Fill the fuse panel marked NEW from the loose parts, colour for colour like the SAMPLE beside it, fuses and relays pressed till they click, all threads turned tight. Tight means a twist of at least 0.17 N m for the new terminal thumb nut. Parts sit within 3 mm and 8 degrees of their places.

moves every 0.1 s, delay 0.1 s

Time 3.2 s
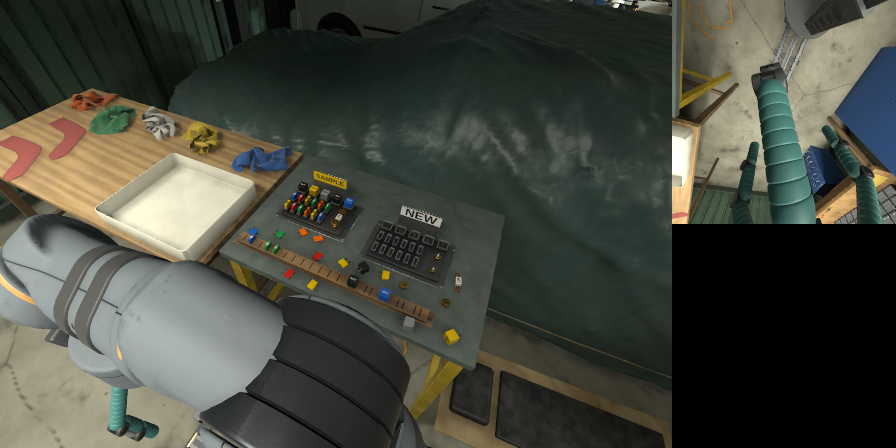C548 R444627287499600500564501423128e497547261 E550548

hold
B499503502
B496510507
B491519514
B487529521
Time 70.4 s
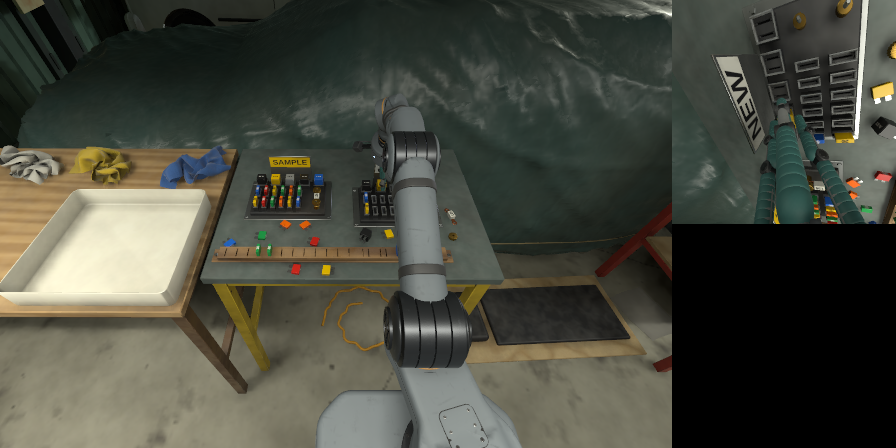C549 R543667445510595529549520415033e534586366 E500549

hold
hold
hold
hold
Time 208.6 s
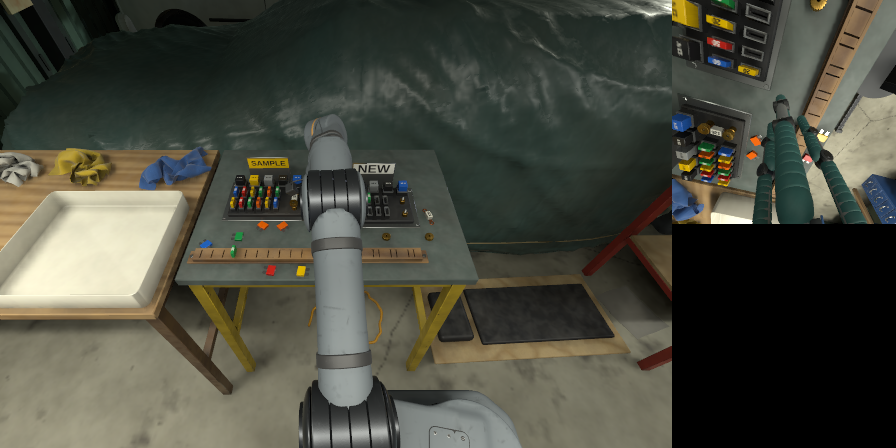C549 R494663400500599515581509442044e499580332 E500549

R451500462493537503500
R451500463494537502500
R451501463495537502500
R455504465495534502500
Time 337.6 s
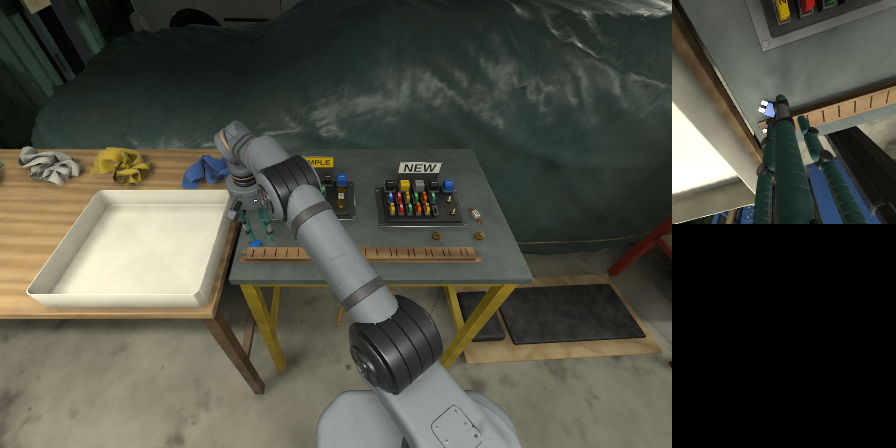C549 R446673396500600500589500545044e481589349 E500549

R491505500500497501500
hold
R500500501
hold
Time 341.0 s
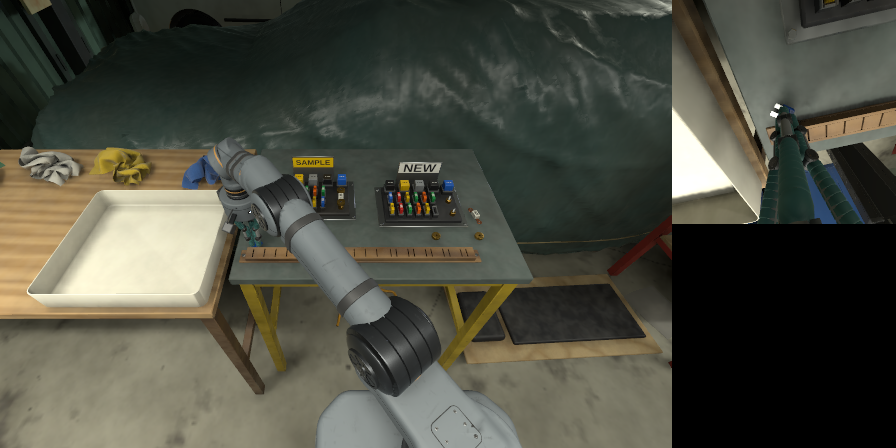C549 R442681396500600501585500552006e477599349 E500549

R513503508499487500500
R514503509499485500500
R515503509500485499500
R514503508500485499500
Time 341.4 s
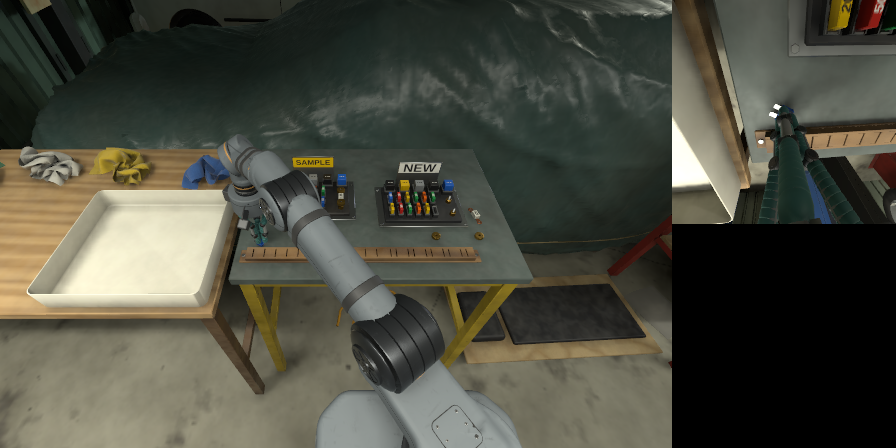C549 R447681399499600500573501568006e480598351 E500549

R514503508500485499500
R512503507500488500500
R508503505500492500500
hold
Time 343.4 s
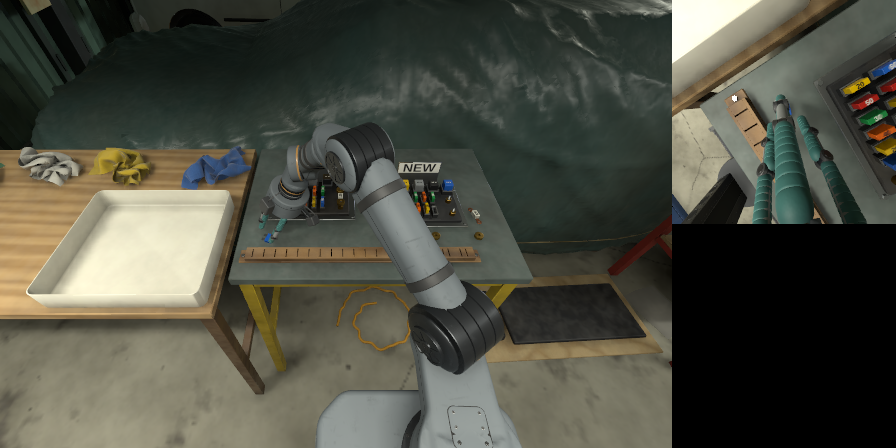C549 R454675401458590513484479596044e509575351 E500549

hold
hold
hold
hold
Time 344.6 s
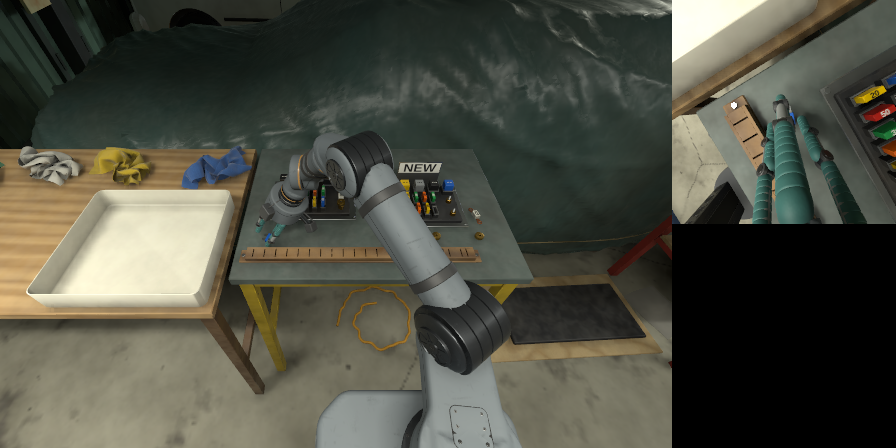C549 R450680402455588513484477596044e510579353 E500549

R501502500
hold
R500502499
R500502499500500500489
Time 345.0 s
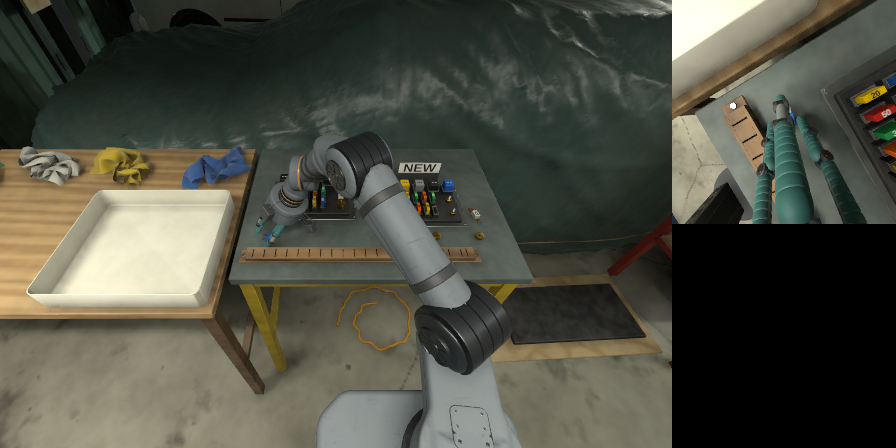C549 R450680402455588514484477596044e510580353 E500549

hold
hold
hold
hold
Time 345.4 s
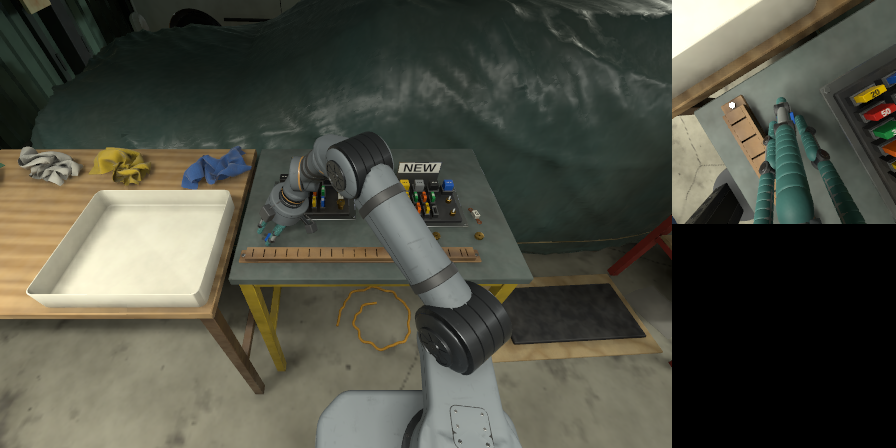C549 R451681402455588514485477596035e510580353 E500549

hold
hold
hold
R500491499499501500500
R501480497498503500500
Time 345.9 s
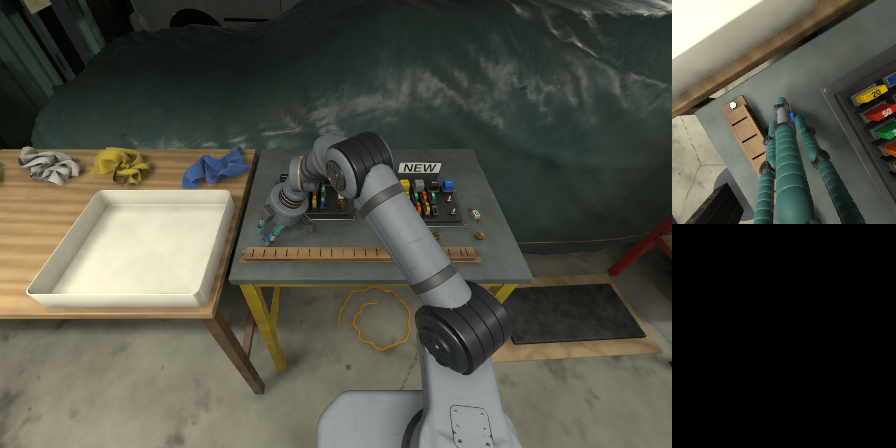C549 R451681401455588514485477596035e510580353 E500549

R507474492495511502500
R514477483490520503500
R521486475485530503500
R523495470481536501500
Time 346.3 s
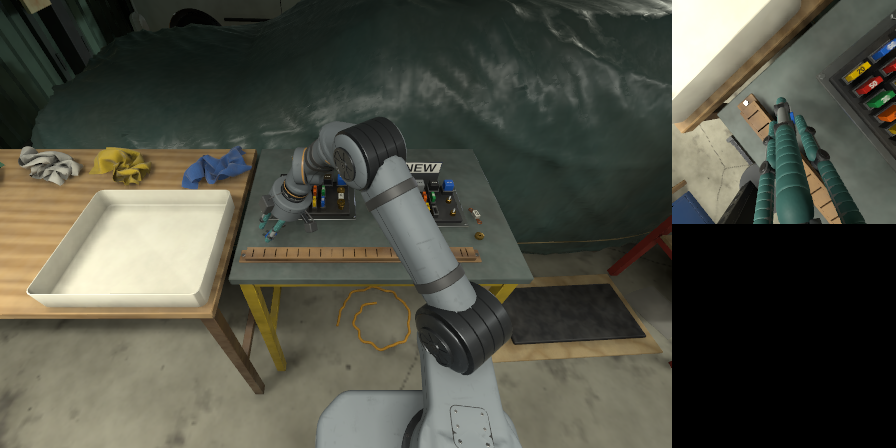C549 R455671396455588515506487599035e513571348 E500549

R523499469480538495500
R520500471480536489500
R516500473482533484500
R516501477485530480500
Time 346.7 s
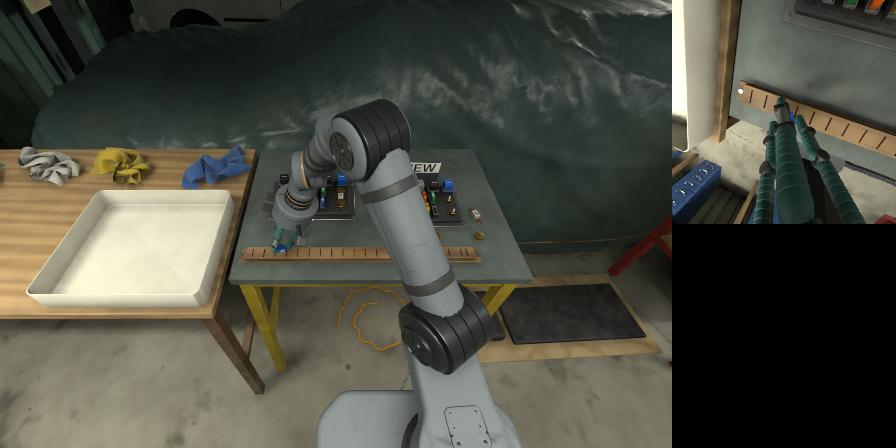C549 R464670384469595509557511581035e511561342 E500549

R515505482489527480500
R513510485492523482500
R509512490496515487500
R504511495498507492500
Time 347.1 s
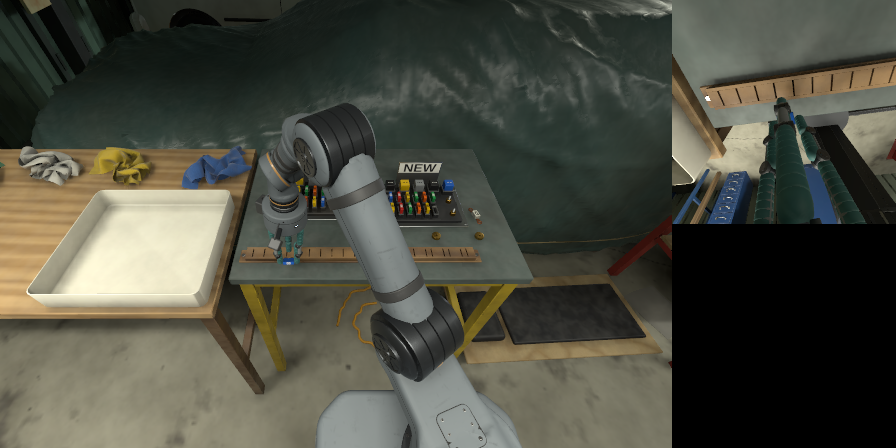C549 R469673376495600500585504553035e500561339 E500549

R502507498499503496500
hold
hold
hold
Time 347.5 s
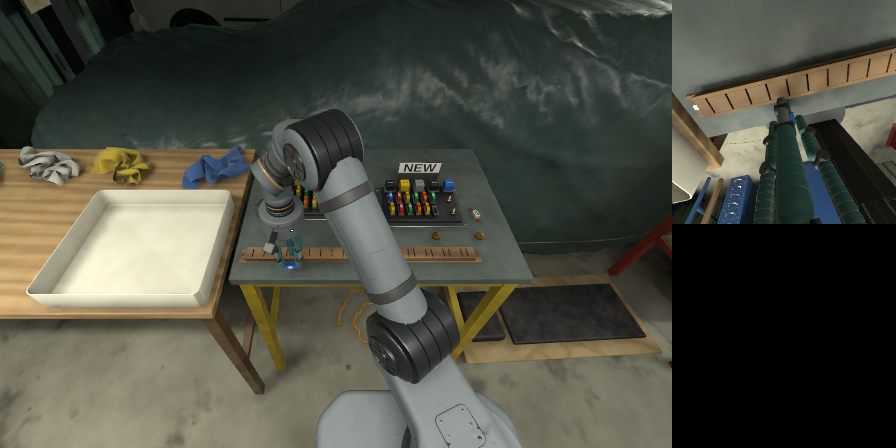C549 R470675375500600499587500549035e496563339 E500549

hold
R499503503501499500500
R499505506
R499504507
R500501508
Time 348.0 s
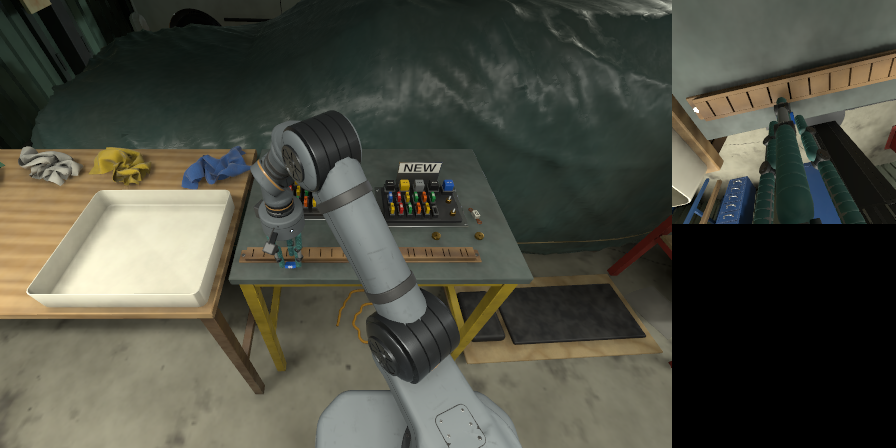C549 R470676376500600500586500550035e495564340 E500549

R501497507
R501495508
R500494511501500501497
R500495512
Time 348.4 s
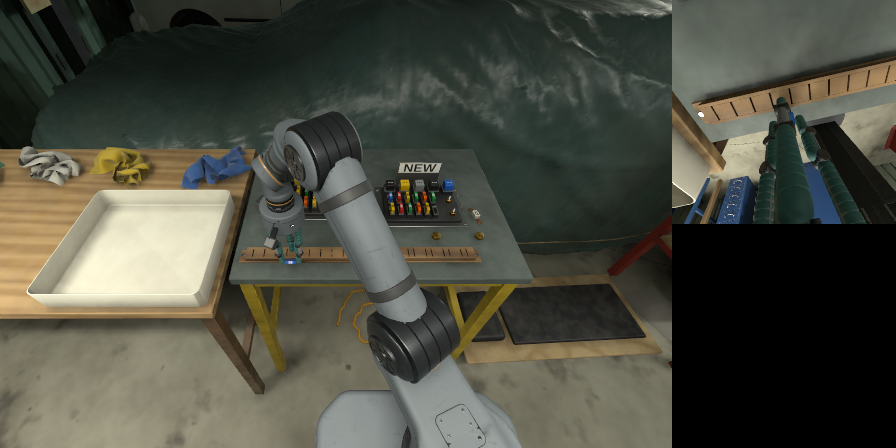C549 R470675379500600499586500550035e496565342 E500549

R500497513501500500500
R500499512501500500490
R500500508501500500500
R500500505
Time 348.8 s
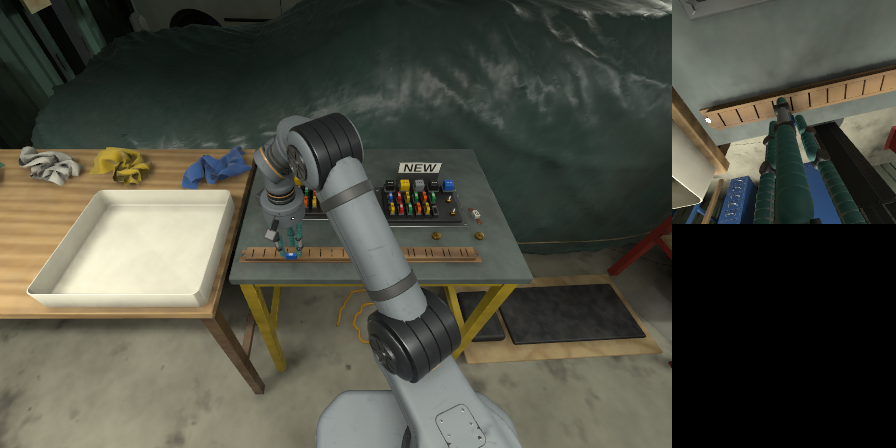C549 R470674383500600499587501550035e496566343 E500549

hold
R500498503
R500491503
R500481502
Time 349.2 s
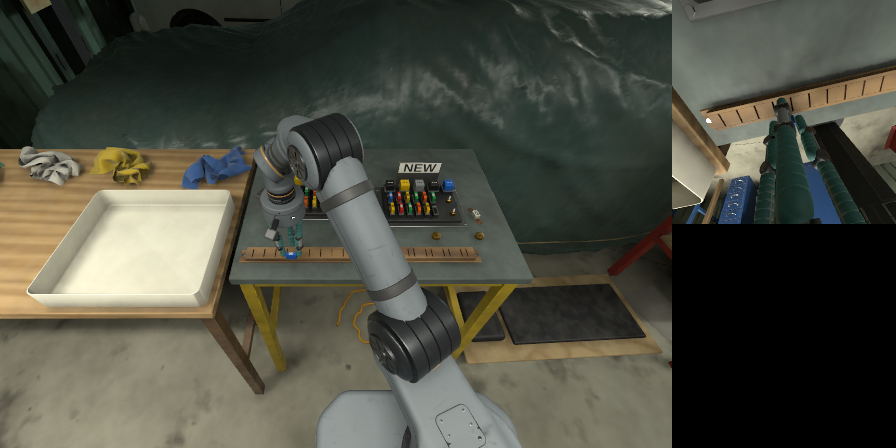C549 R470673383500600499587501550034e497567344 E500549

R504468502501502500500
R510462502500504500500
R524470507500510500500
R537484513499515500500
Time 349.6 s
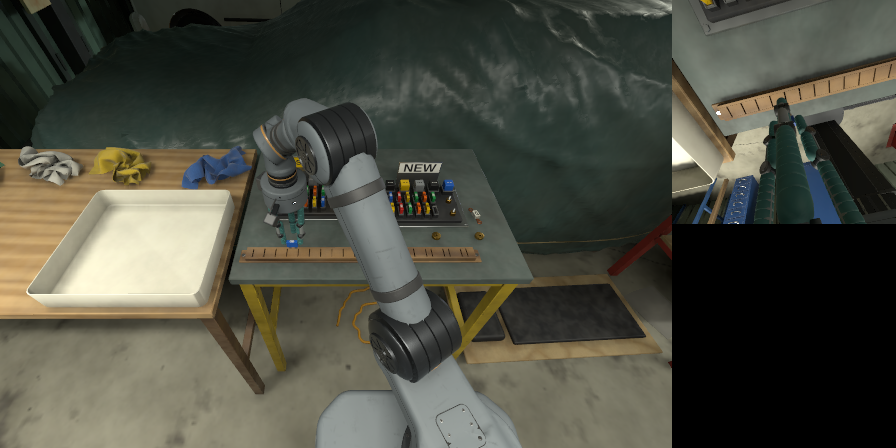C549 R473660385499600501589500546034e500561340 E500549

R549494518499520500500
R554499520499522500500
R556500520500523499500
R557500520500523499500
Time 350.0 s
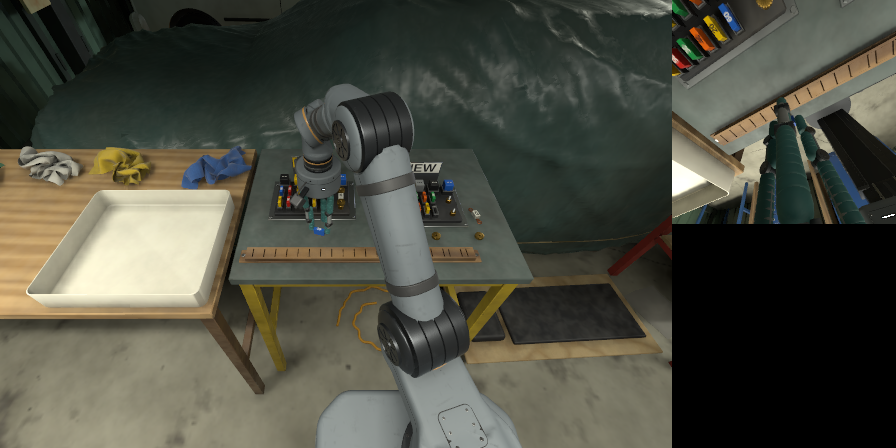C549 R494657392499600500598501518034e512558342 E500549

R557500520500523499500
R557501520500523500500
R556500521500522500500
R556500521500523499500
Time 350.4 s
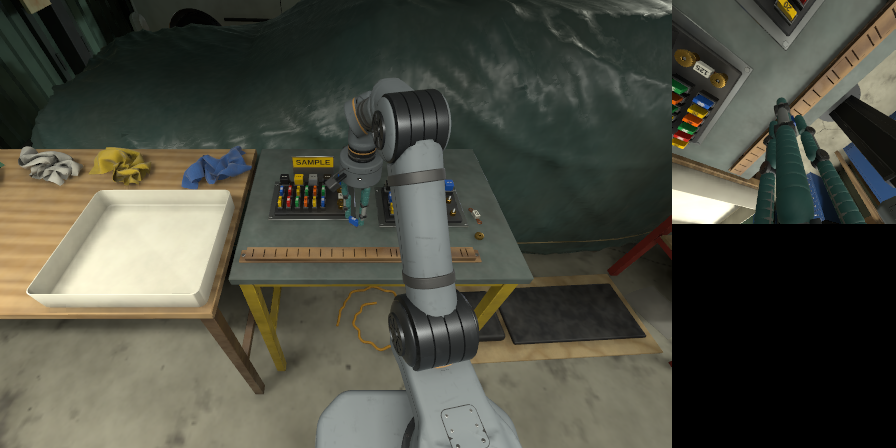C549 R519658400499600500599501483034e526559347 E500549

R556500521501523499500
R557501521501523499500
R557500520501523500500
R556500520500523500500
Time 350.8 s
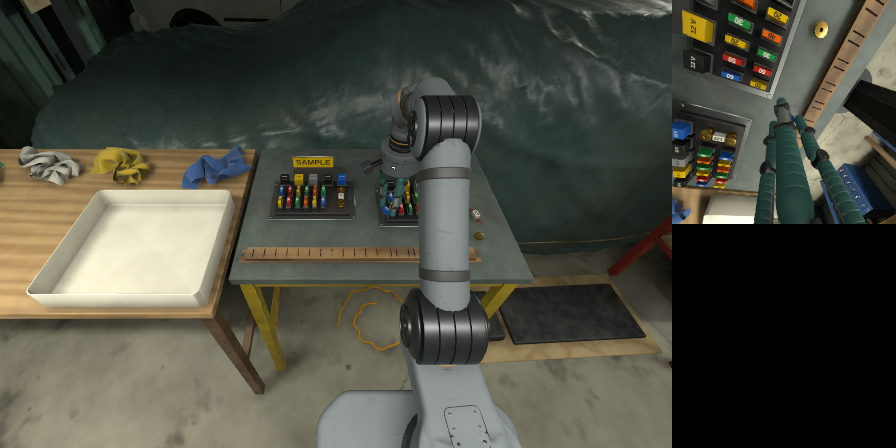C549 R543658409500600500587500451034e540563353 E500549

R556500521500522500500
R555502521501522500500
R554504520501522499500
R550507519501520499500
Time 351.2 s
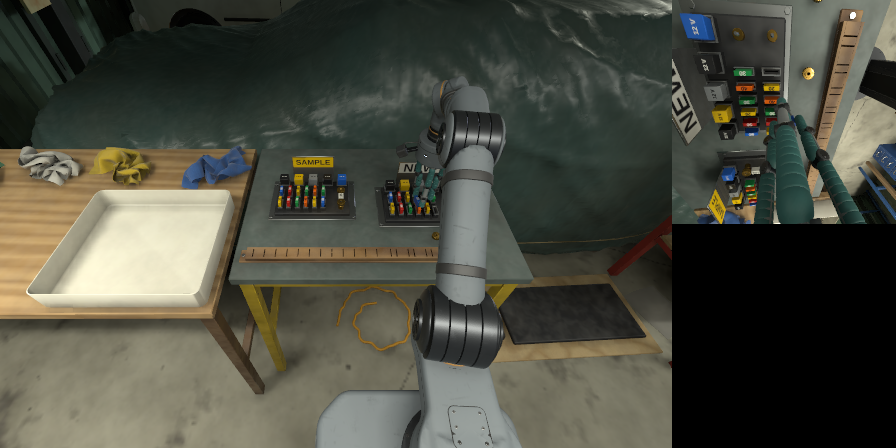C549 R568658417499600500566500424034e555574360 E500549

R536513515501514499500
R523518509501509500500
R509516505501504500500
R502510503
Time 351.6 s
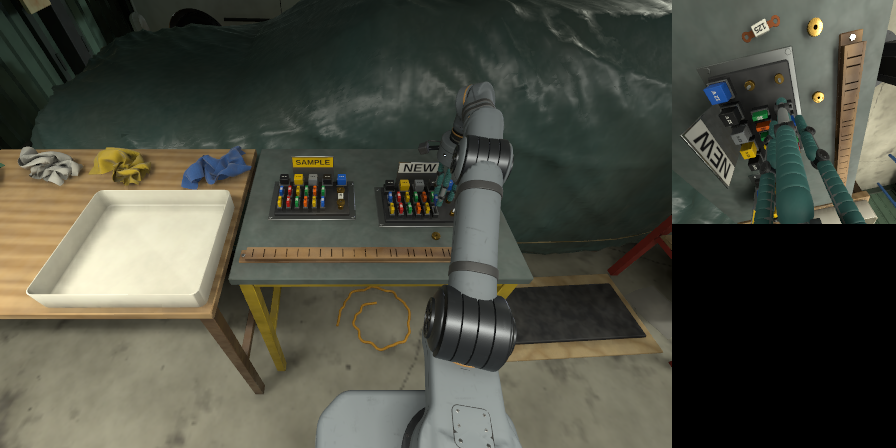C549 R582664422499600500550500413034e566589365 E500549

R499504502
hold
R500500500
hold
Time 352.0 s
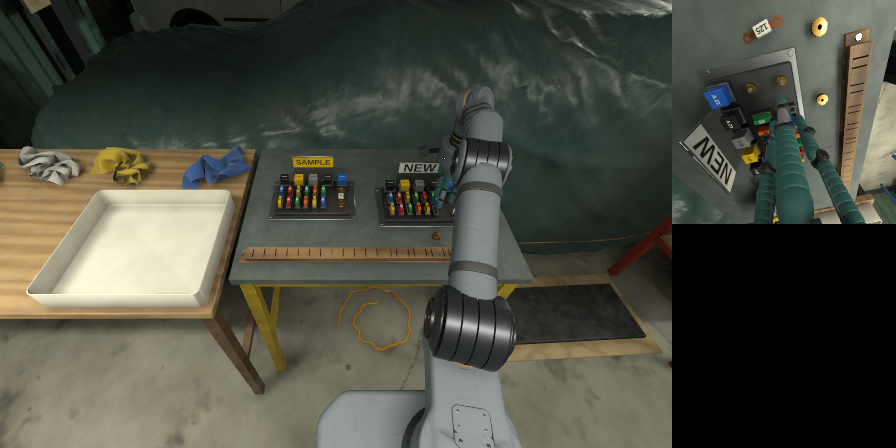C549 R582666423500600501550501413034e566590365 E500549

hold
hold
hold
R501501499499500501500
R502502498499500503500
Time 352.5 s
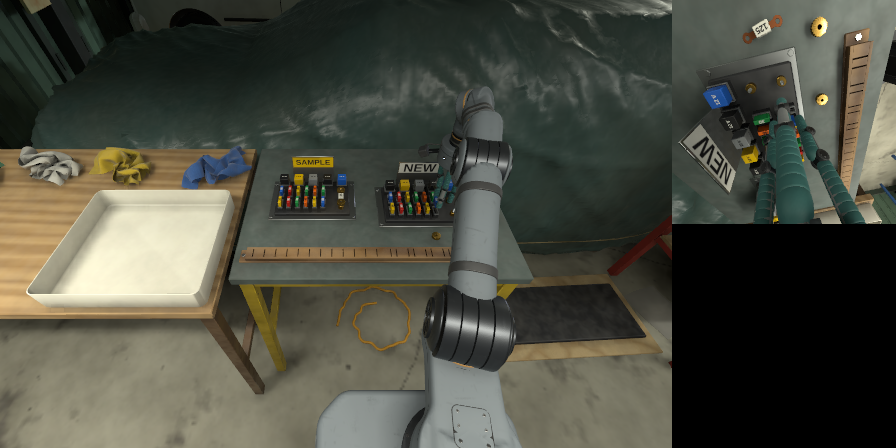C549 R582666422500600501550501413034e566590365 E500549

R503504498500500505500
R503504498500500505500
R502504498500500503500
R500504500
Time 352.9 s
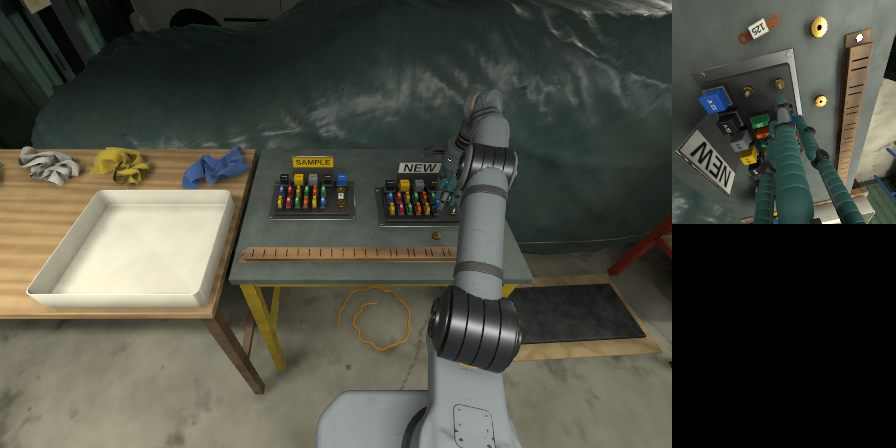C549 R583667422494600500550503413034e570593366 E500549

R500505500
R500505500
R501503500
R501501500
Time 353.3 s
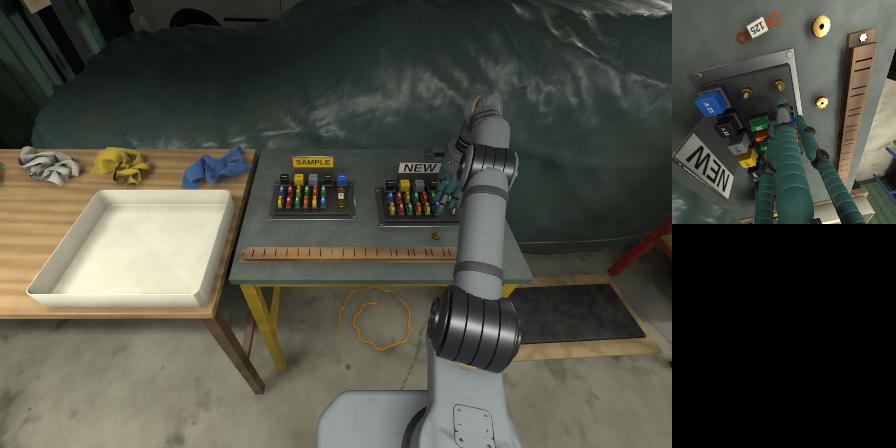C549 R583669421493600500550503413034e570594365 E500549

R499501500
R498501500
R499502500
R500502500
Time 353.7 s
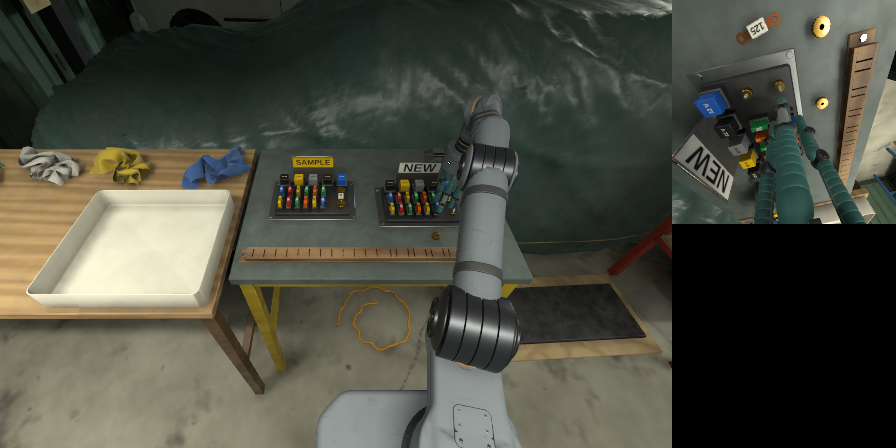C549 R583669421493600500550503413034e570593365 E500549

R500504500
R500506500
R499508500
R499509500
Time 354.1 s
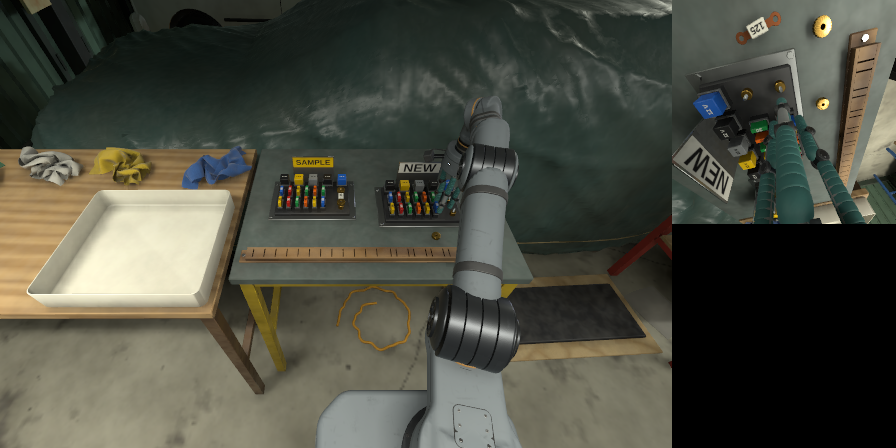C549 R583670422493600500550504413034e570594366 E500549

R499509500
R499511500
R499513500
R499514500
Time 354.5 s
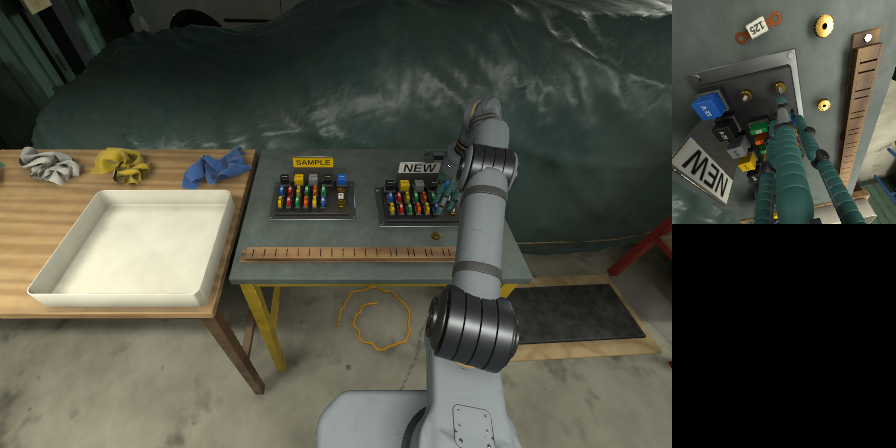C549 R583672422493600501550504413034e570594366 E500549

R499514500
R499516500
R499518500
R500502502499500500500
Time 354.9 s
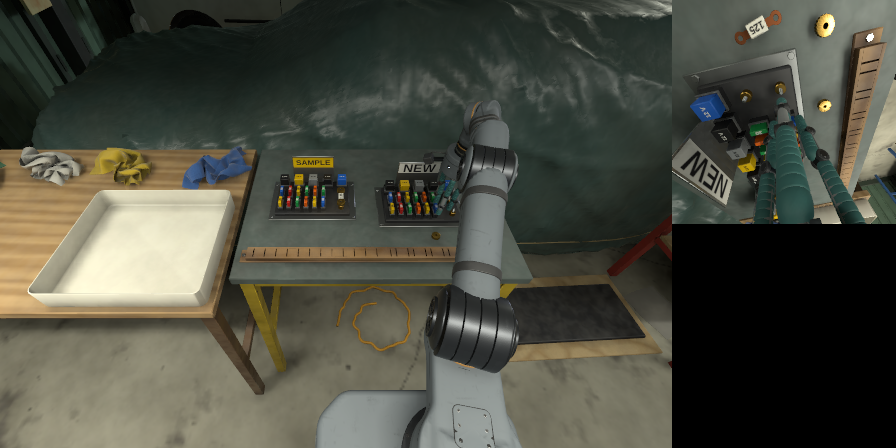C548 R583672423493600502550505413034e571594367 E500549

R500502501
hold
hold
hold
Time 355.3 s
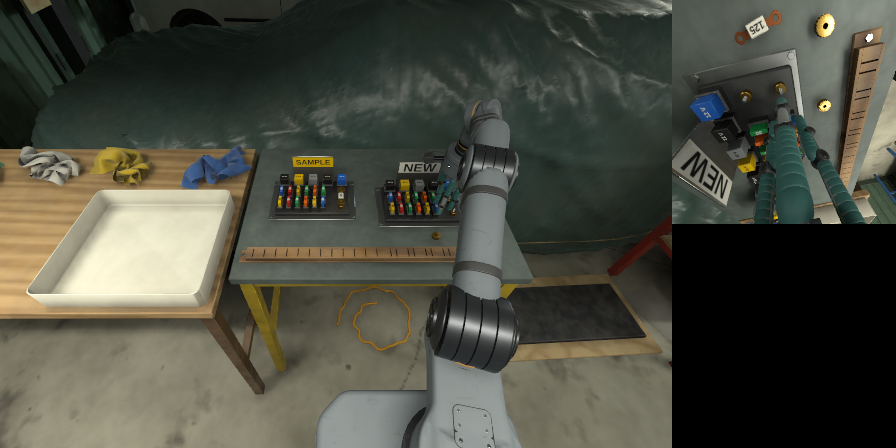C549 R583672422493600501550504413034e571594366 E500549

hold
R500501501
hold
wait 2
R500500500
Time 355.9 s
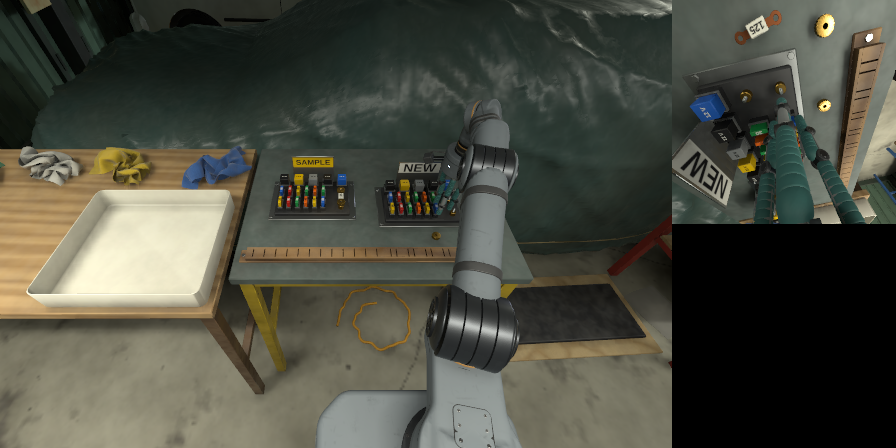C549 R583672422493600501550504413034e570594366 E500549

hold
hold
hold
R500500500500500500510
R500500500500500500507
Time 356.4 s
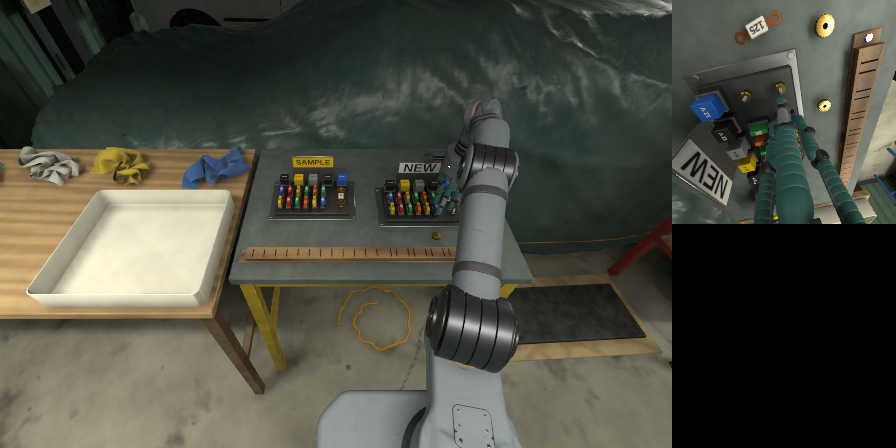C549 R583672421493600501550504413034e570593365 E500549

hold
hold
hold
R500493500
